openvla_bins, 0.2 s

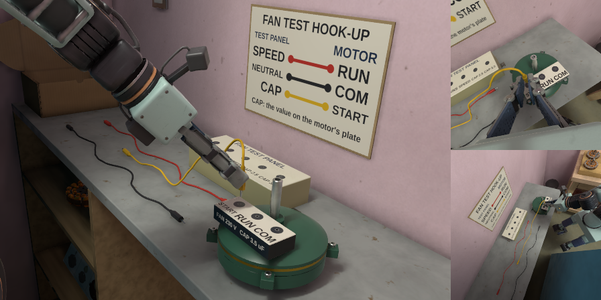R 10 32 649, 63 60 49, 32 37 -87, 11. Base. Camera 429, 5 -93 -38

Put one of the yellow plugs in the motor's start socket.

128 129 129 128 128 128 0 128 128 128
